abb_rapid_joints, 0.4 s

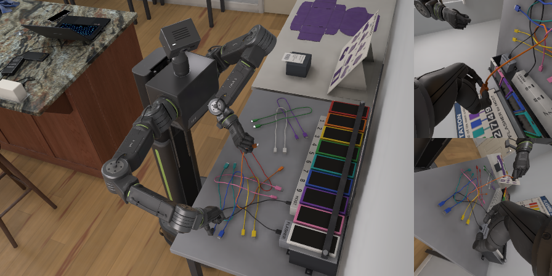R joints 112 78 -112 81 135 -80 -110, 479 -421 196, 34 7 -94, -21 98 0, 15, tips 14 20 90, 14 59 92, 5 36 63, -8 34 55, -18 33 50. L joints 130 -2 -112 125 48 -76 57, 432 -88 253, 77 36 -53, -42 91 1, 5, tips 15 -27 91, 15 -51 91, 6 -38 53, -8 -37 47, -18 -35 43. Torso joints 741. Base. Camera 984 -962 1370, -47 52 -71, 81 57 -11
T_ROB_R: MoveAbsJ [112.1,78.3,-112.2,81.3,134.8,-80.4,-110.1], vmax, fine, tool0;
T_ROB_R: g_MoveTo 15.2;
T_ROB_R: Set_thumb [13.8,19.9,90.4];
T_ROB_R: Set_index [14.0,59.1,91.6];
T_ROB_R: Set_middle [5.5,36.3,62.5];
T_ROB_R: Set_ring [-8.2,33.5,55.5];
T_ROB_R: Set_little [-17.9,33.0,50.2];
T_ROB_L: MoveAbsJ [130.1,-1.6,-112.5,124.8,48.1,-75.9,56.8], vmax, fine, tool0;
T_ROB_L: g_MoveTo 4.7;
T_ROB_L: Set_thumb [15.2,-27.2,90.6];
T_ROB_L: Set_index [15.1,-51.3,91.0];
T_ROB_L: Set_middle [5.5,-37.6,52.6];
T_ROB_L: Set_ring [-8.2,-36.7,47.2];
T_ROB_L: Set_little [-18.1,-35.0,42.9];
Set_torso [741.2];
Set_base [0.0,0.0,0.0];

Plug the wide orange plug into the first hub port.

T_ROB_R: MoveAbsJ [112.1,78.3,-112.2,81.4,134.8,-80.2,-110.2], vmax, fine, tool0;
T_ROB_R: g_MoveTo 15.1;
T_ROB_R: Set_thumb [13.8,20.1,90.3];
T_ROB_R: Set_index [13.8,59.0,91.6];
T_ROB_R: Set_middle [5.5,36.4,62.0];
T_ROB_R: Set_ring [-8.2,33.5,55.6];
T_ROB_R: Set_little [-17.3,33.1,50.1];
T_ROB_L: MoveAbsJ [127.7,-2.2,-101.9,116.1,42.2,-72.2,35.9], vmax, fine, tool0;
T_ROB_L: g_MoveTo 0.0;
T_ROB_L: Set_thumb [18.1,-51.0,73.4];
T_ROB_L: Set_index [20.5,-29.2,73.9];
T_ROB_L: Set_middle [5.5,-37.6,52.7];
T_ROB_L: Set_ring [-8.2,-36.8,47.1];
T_ROB_L: Set_little [-18.2,-35.6,42.2];
Set_torso [742.3];
